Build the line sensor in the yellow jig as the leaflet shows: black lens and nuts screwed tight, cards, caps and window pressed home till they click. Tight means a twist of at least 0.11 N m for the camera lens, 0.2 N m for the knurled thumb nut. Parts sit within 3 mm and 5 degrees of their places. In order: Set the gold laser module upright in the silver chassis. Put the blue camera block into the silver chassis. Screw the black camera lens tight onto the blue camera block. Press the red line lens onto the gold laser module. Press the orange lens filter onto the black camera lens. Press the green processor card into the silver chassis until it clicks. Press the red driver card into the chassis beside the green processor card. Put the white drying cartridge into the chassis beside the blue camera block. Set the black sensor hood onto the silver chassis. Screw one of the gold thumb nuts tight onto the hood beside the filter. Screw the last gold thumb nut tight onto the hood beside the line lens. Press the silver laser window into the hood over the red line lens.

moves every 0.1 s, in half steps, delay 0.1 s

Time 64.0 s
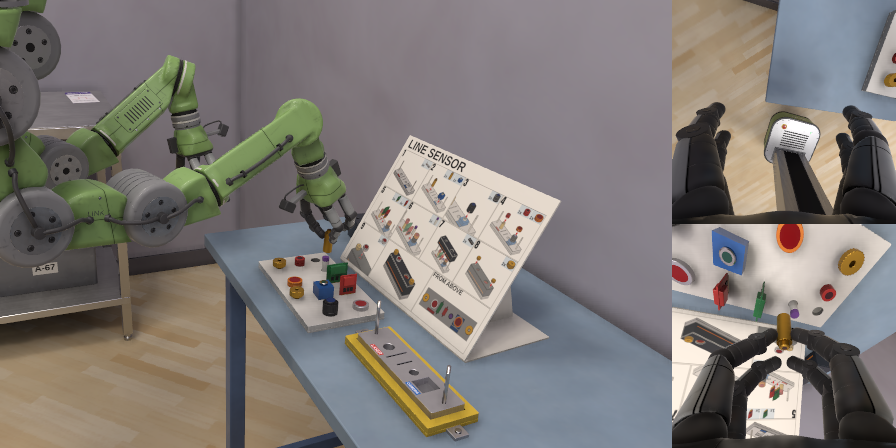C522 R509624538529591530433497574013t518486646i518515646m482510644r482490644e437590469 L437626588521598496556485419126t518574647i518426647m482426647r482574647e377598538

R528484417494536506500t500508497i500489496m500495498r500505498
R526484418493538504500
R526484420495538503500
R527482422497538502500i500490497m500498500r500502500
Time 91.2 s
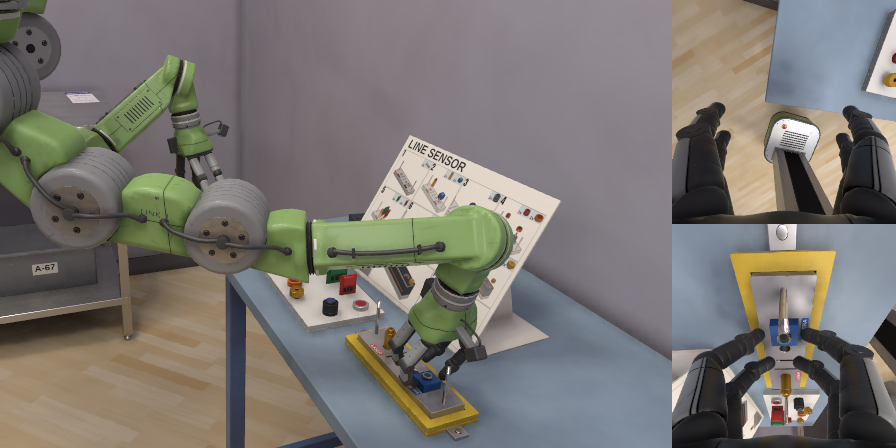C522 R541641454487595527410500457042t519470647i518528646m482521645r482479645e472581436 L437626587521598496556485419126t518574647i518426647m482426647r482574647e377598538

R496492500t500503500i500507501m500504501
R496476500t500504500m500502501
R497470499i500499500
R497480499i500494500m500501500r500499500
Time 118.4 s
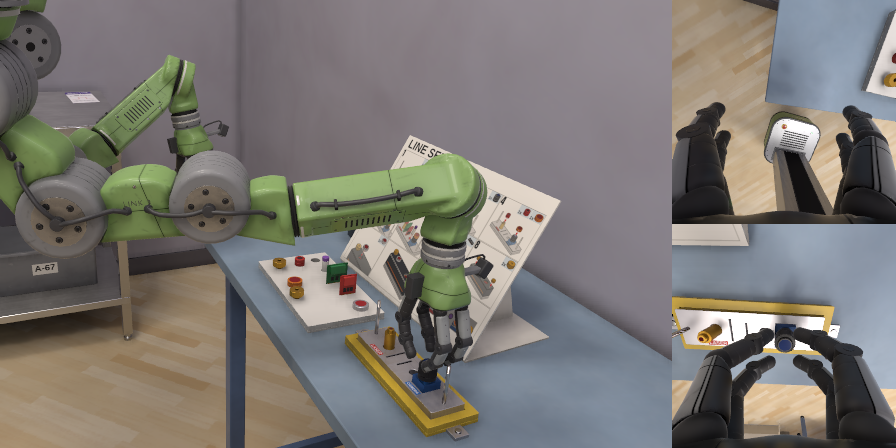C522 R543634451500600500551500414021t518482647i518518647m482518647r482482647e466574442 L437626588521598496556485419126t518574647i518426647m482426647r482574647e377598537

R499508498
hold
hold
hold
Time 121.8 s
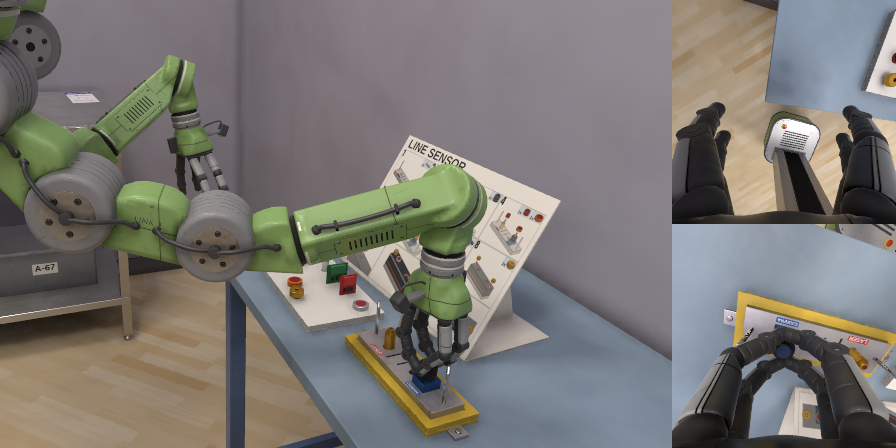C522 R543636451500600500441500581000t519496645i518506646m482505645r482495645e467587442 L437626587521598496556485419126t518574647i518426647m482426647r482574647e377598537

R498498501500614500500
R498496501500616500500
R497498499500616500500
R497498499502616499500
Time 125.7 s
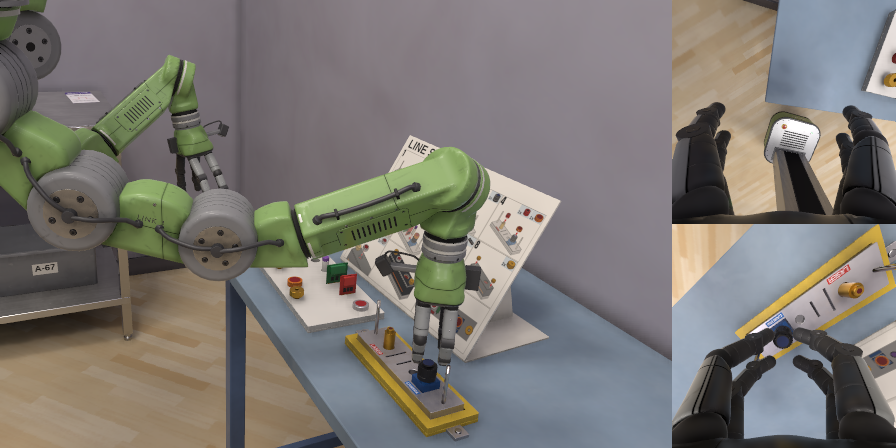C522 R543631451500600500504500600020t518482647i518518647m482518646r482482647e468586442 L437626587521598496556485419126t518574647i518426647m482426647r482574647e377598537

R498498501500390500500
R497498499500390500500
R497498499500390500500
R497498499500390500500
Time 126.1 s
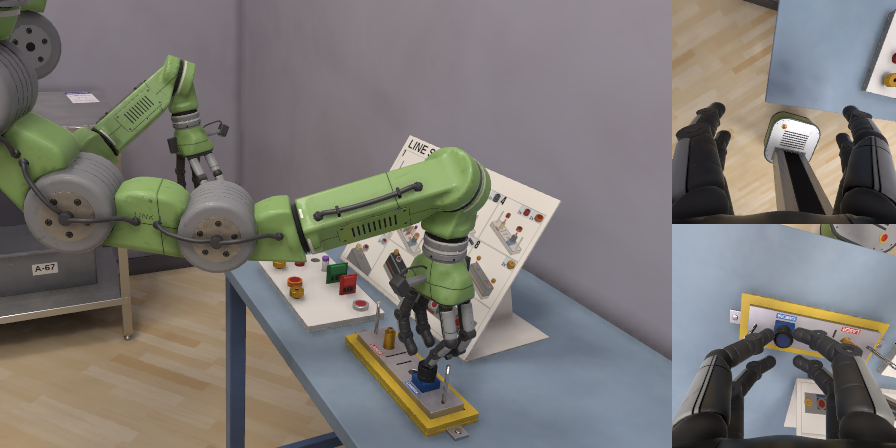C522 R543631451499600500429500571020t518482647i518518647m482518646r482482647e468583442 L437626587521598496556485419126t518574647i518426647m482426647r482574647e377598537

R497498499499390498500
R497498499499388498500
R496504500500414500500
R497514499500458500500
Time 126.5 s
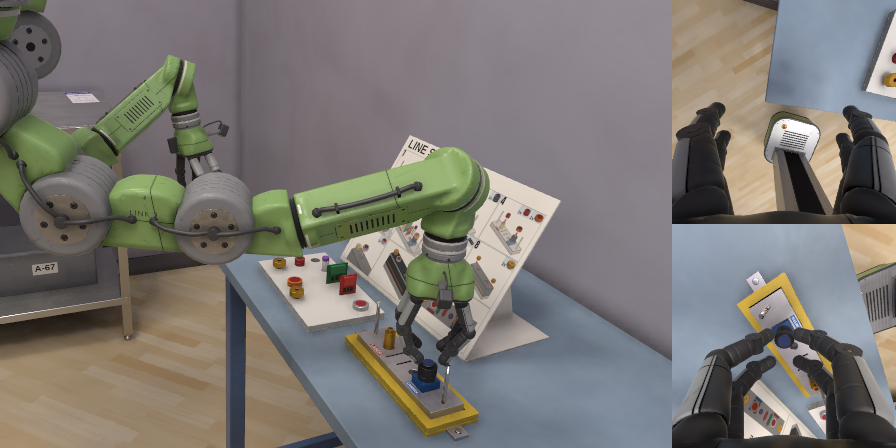C522 R543631451500600500400500496020t518482647i518518647m482518646r482482647e467581442 L437626587521598496556485419126t518574647i518426647m482426647r482574647e377598537

R497522499
R497524499e500504500 Le501502502
R498518501
R497508499
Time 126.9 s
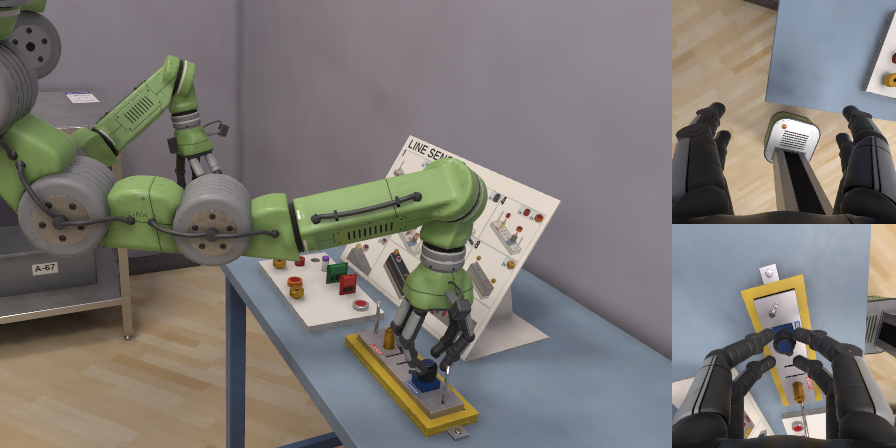C522 R543635451500600499403500477020t518482647i518518647m482518646r482482647e467581442 L437626587521598496556485419126t518574647i518426647m482426647r482574647e377598537

R497502499
hold
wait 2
Rt500506500i500495500m500496500r500505500
hold
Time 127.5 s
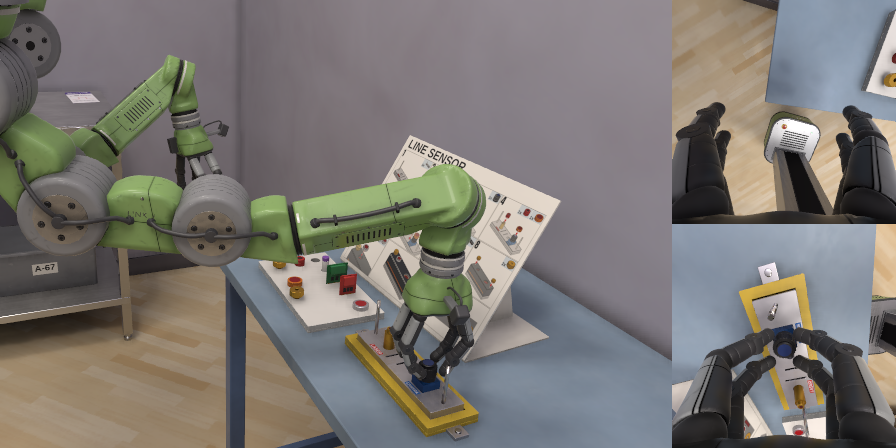C522 R543637451500600499403500477020t518482647i518518647m482518646r482482647e466582442 L437626588521598496556485419126t518574647i518426647m482426647r482574647e377598537

Rt500506500i500495500m500496500r500505500
Rt500506500i500495500m500496500r500505500
Rt500506500i500495500m500496501r500505500
Rt500500499i500494500m500496501r500505500
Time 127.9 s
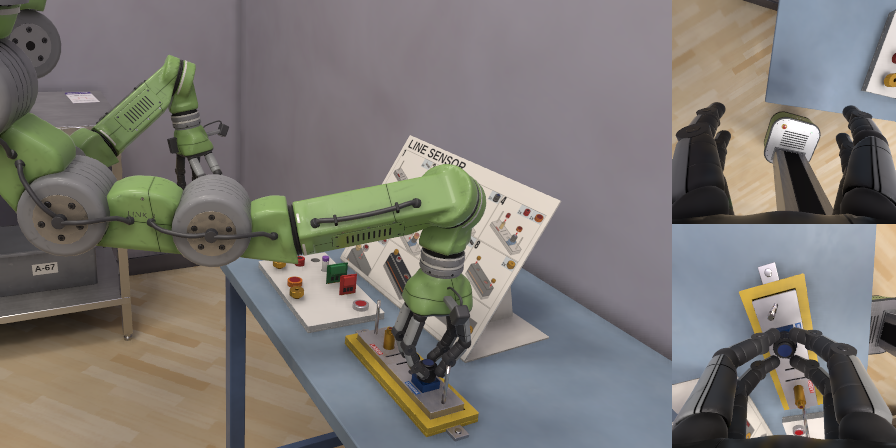C522 R543637451500600499403500477008t518489647i518513647m482514646r482488647e466582442 L437626588521598496556485419126t518574647i518426647m482426647r482574647e377598537

Ri500494500m500495500r500505500
Ri500494499m500494499r500506499
Ri500497499r500503499
Rt500510497i500485493m500486494r500514493
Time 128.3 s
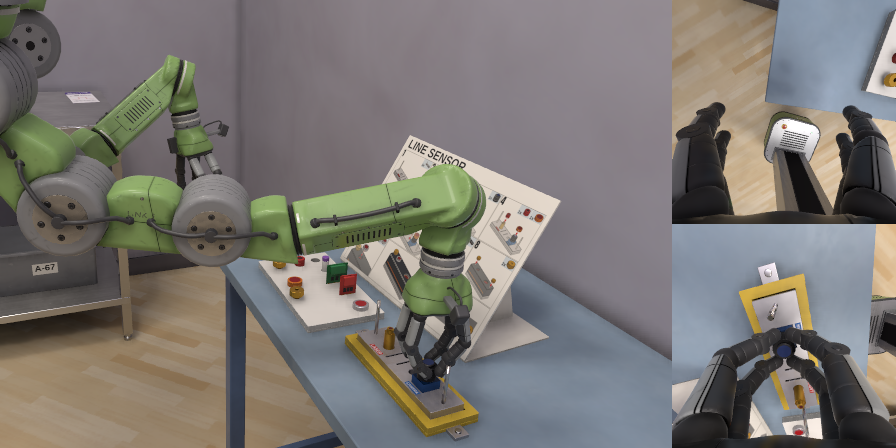C522 R543636451500600499403500477004t518489646i518509648m482510647r482491647e466582442 L437626587521598496556485419126t518574647i518426647m482426647r482574647e377598537

Rt500519491i500473484m500475485r500526484
Rt500524487i500466477m500467478r500534477
R497496499500524500500i500467478r500533478
R497496499502568499500m500470480
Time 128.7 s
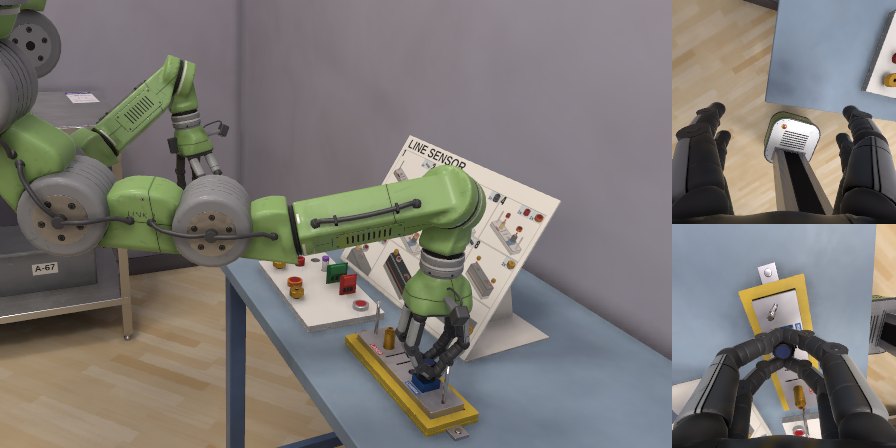C522 R543637451500600499403500477000t519494645i518505646m482505645r482494645e466582442 L437626587521598496556485419126t518574647i518426647m482426647r482574647e377598538

R497498499502600499500r500532479
R498498501500608500500
R498498501500610500500
R498498501500612500500
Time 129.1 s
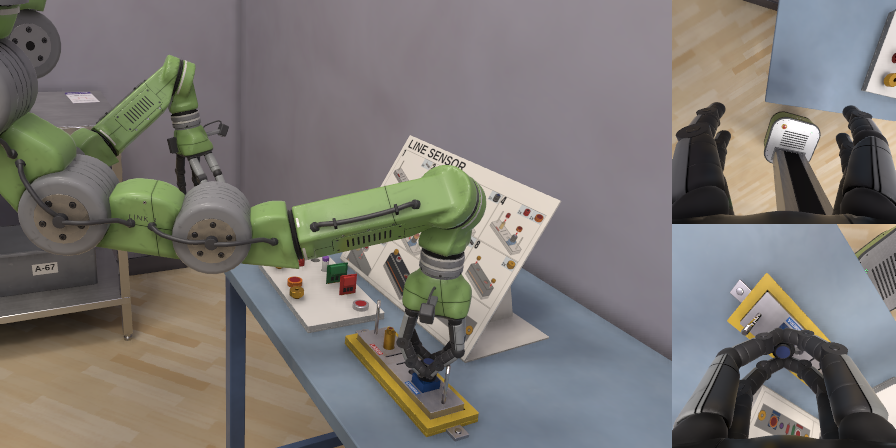C522 R543637451500600500408500540000t519494645i518504646m482505645r482494645e467584442 L437626587521598496556485419126t518574647i518426647m482426647r482574647e377598537

R497498499500612500500
R497496499500610500500
R498496501500610500500
R497498499500610500500
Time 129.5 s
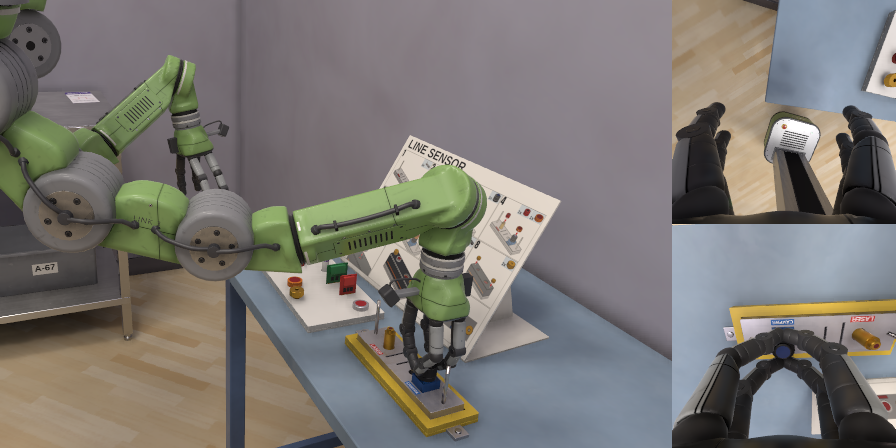C522 R543637451500600500468500595000t519494645i518504646m482505645r482494645e467587442 L437626588521598496556485419126t518574647i518426647m482426647r482574647e377598538

R497498499502610499500
R497498499502610499500
R497498499500610500500
R497498499500610500500
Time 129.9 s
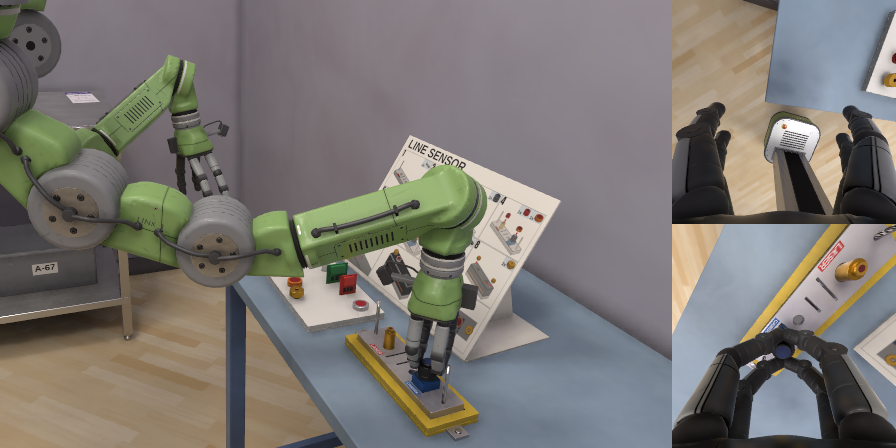C522 R543637451500600500548500588000t519494645i518504646m482505645r482495645e467589442 L437626587521598496556485419126t518574647i518426647m482426647r482574647e377598537

R497498499500610500500
R496498500500610500500
R496498500500610500500
R498498501502610499500t499518490i500472482m500473483r500529482
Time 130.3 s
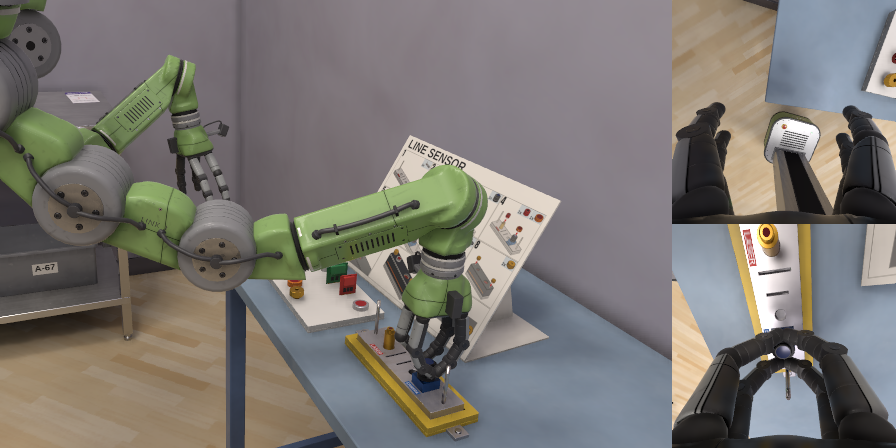C522 R543637451500600500597500525000t519494645i518504646m482505645r482495645e468590442 L437626587521598496556485419126t518574647i518426647m482426647r482574647e377598537

R498498501502586499500t499520489i500470481m500471482r500530481
R497498502500542500500t499521488i500470479m500469480r500531480
R497496502500512500500i500470479
Rt500522487m500467479
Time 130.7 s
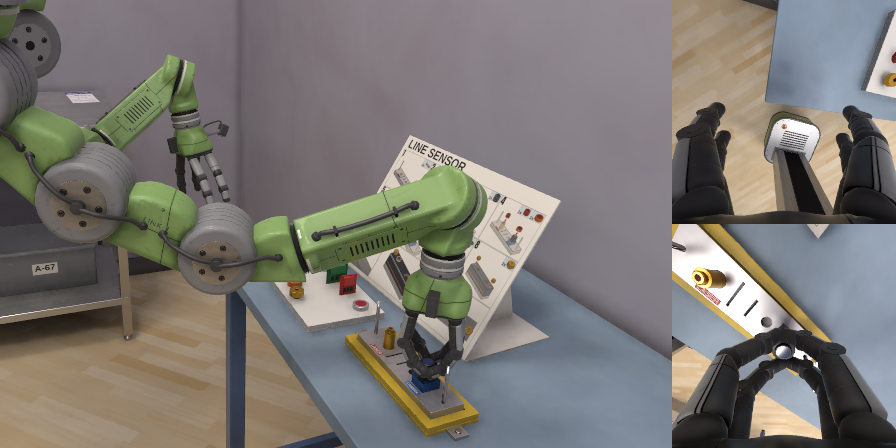C522 R543637451500600500594500467000t519493646i518502645m482507646r482498645e468591442 L437626587521598497556485419126t518574647i518426647m482426647r482574647e377598537

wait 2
Rt499519489i500474482m500470482r500525483
Rt499508495i500489492m500485492r500510493
Rt499494500i500508500m500504499r500491500
Rt500490501i500516502m500510501r500484502
Ri500518502r500482502
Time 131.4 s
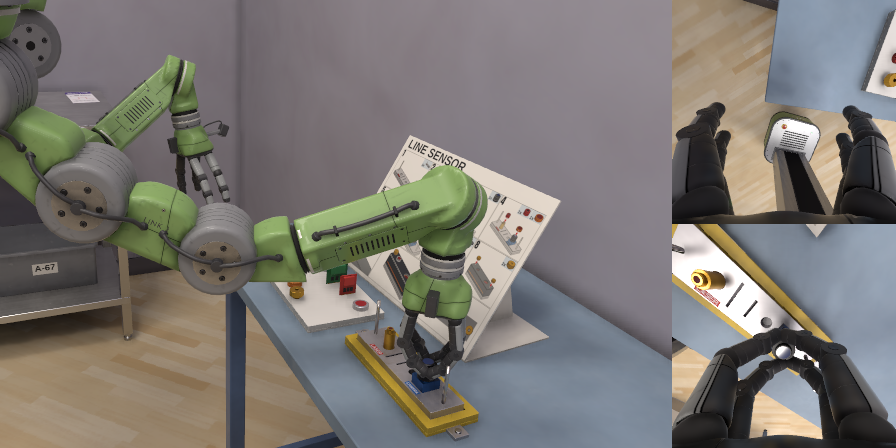C522 R543637451500600500594500467000t519491645i518503644m482509645r482497644e468591442 L437626587521598497556485419126t518574647i518426647m482426647r482574647e377598537

Ri500521504m500506501r500480504
Ri500516502r500481504
R497498499i500503501r500494502
R499494498i500497500r500502500
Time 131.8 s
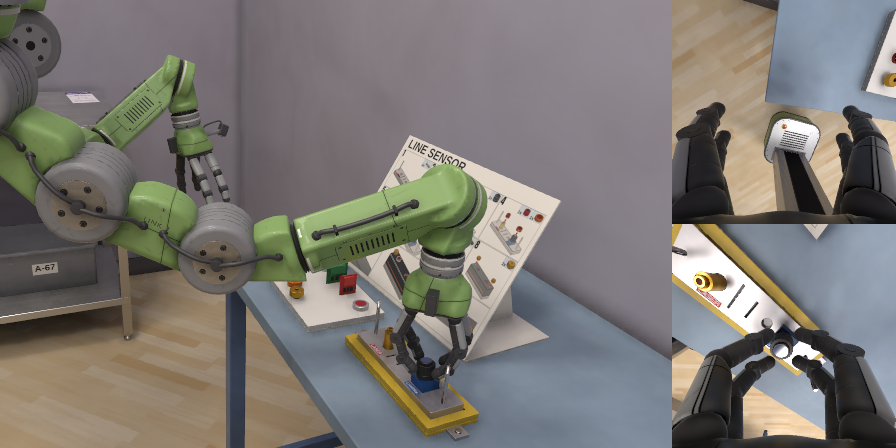C522 R543636451500600500594500466024t519482646i518522647m482517647r482479647e468591443 L437626588521598496556485419126t518574647i518426647m482426647r482574647e377598537

R499482498r500505500
R497474499i500497500
R497470499r500502500
R497476499i500499500
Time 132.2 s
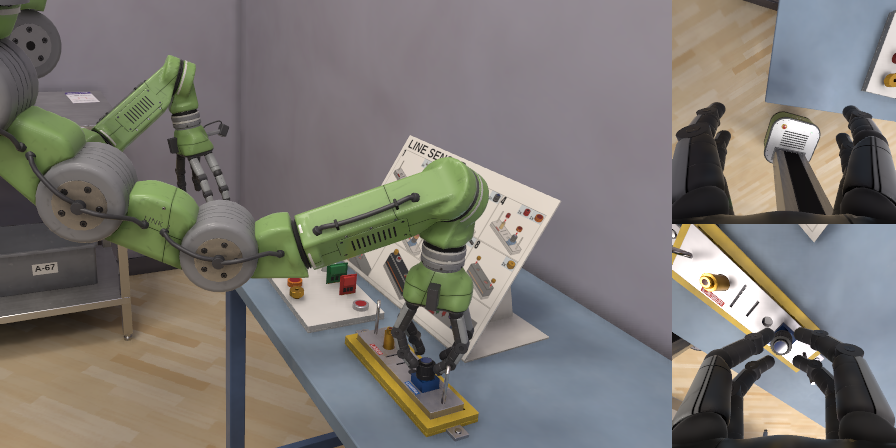C522 R543634451500600500594500466021t519482647i518519647m482518647r482481647e468590443 L437626588521598496556485419126t518574647i518426647m482426647r482574647e377598538

hold
R497496499
hold
hold
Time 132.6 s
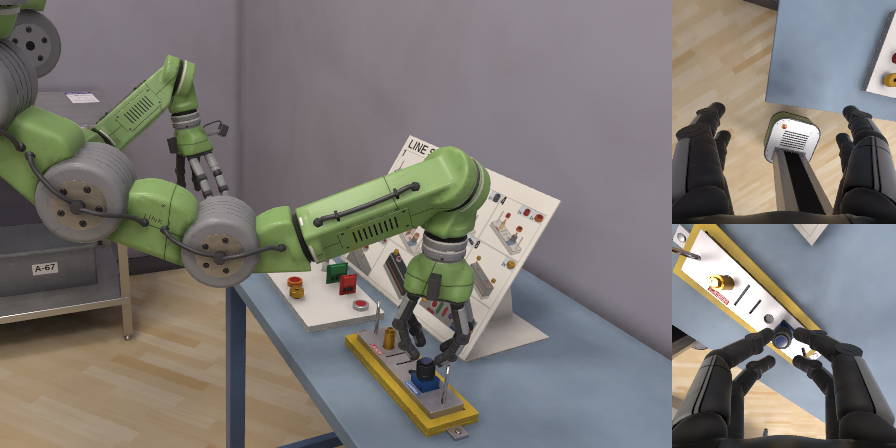C522 R543631451500600500594500466020t519482647i518518647m482518647r482481647e469589443 L437626588521598496556485419126t518574647i518426647m482426647r482574647e377598537

hold
R493482504502492499500t500494500i500505500m500506500r500495500
R488468516502482496500t500492500i500507500m500508500r500493500
R477466544504464495500
R463472572506448494500
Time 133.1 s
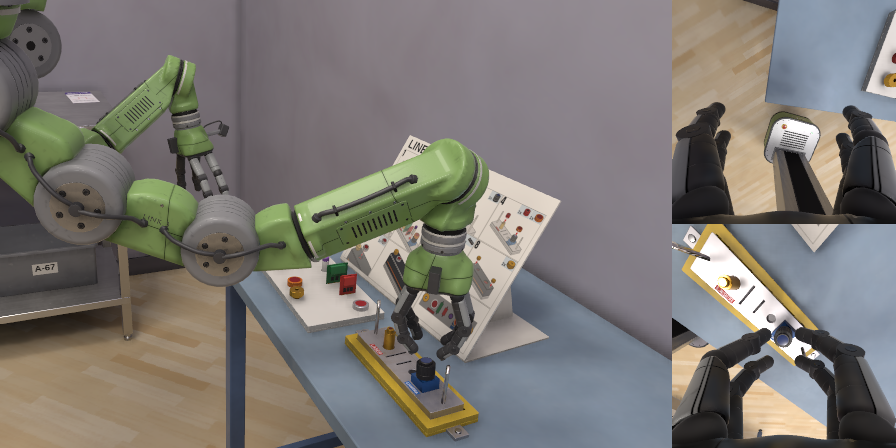C522 R542627452501600501596499472029t519477647i518522647m482522647r482478647e468589443 L437626587521598496556485419126t518574647i518426647m482426647r482574647e377598537

R454482589505442493500
R451490595504442491500
R450496598506436490500
R452498597506428487500
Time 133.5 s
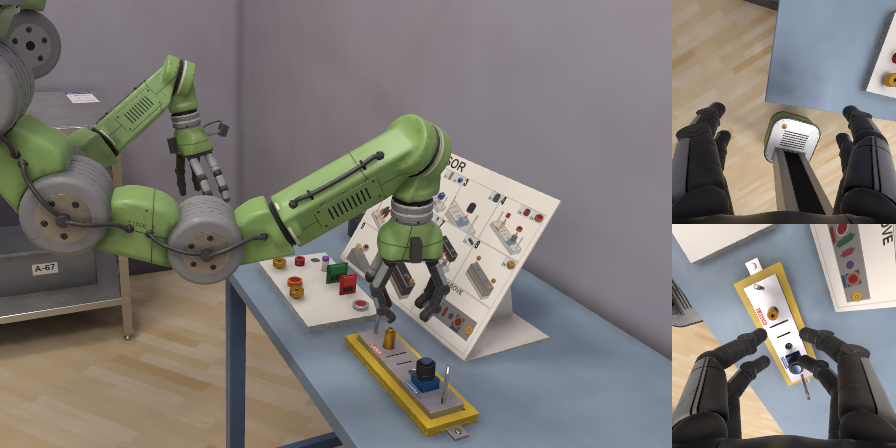C522 R534623470506600506599493513035t519474647i518525647m482526647r482474647e461592450 L437626588521598496556485419126t518574647i518426647m482426647r482574647e377598537

R452498597505424485500
R450498598503422485500
R450498598501420481500
R450500598501420478500
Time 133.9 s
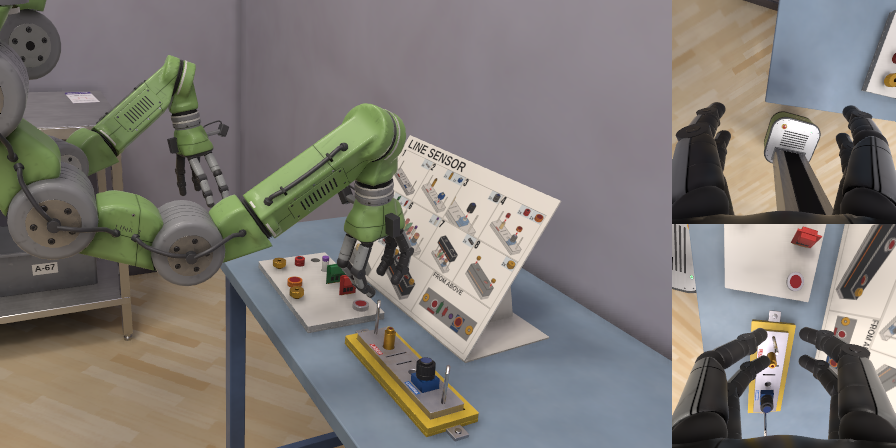C522 R524623492511598514576482563035t519474647i518525647m482526647r482474647e453597457 L437626588521598496556485419126t518574647i518426647m482426647r482574647e377598538

R449498596500420477500
R449498596499420475500
R450498598498422473500
R452498597497426471500
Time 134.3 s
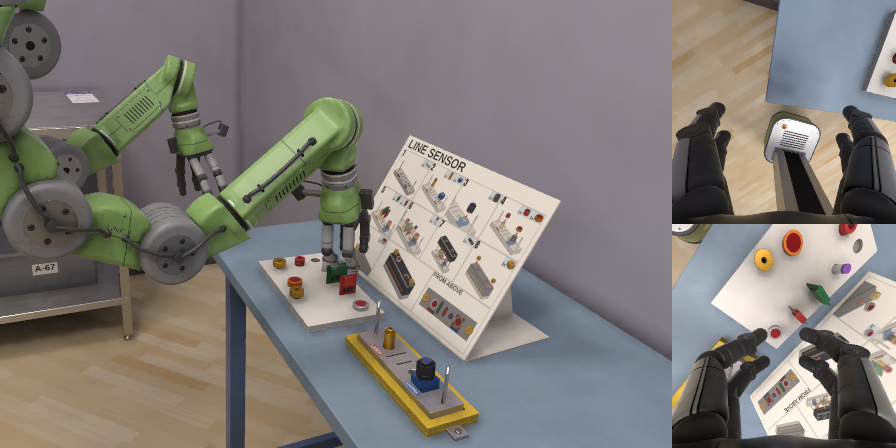C522 R513623514518596522522474594035t519474647i518525647m482526647r482474647e445601464 L437626588521598496556485419126t518574647i518426647m482426647r482574647e377598538

R450498598495428471500
R451498595495430471500
R453502594494438473500
R453508590495444475500
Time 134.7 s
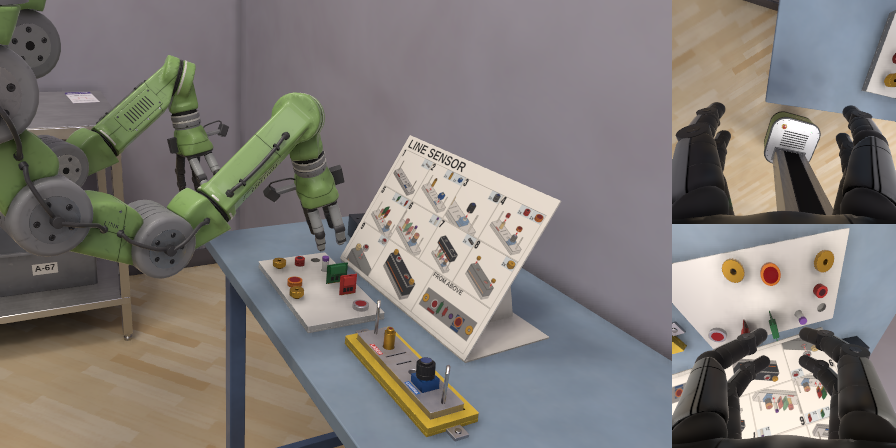C522 R503623536524593530464480591035t519474647i518525647m482526647r482474647e439602471 L437626588521598496556485419126t518574647i518426647m482426647r482574647e377598538

R458522580494444473500
R468540560493446472500
R482546533497462479500
R493544508500480488500
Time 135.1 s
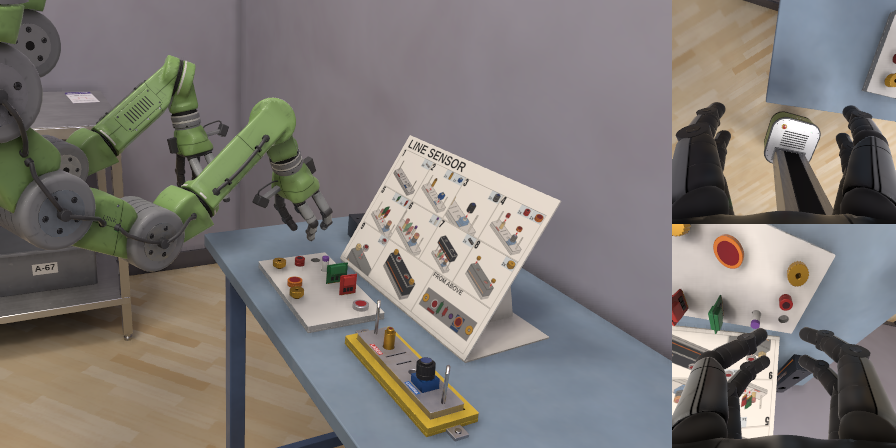C522 R494628554528590535427496568035t519474647i518525647m482526647r482474647e433603476 L437626588521598496556485419126t518574647i518426647m482426647r482574647e377598538

R498528497
R500508496
hold
hold
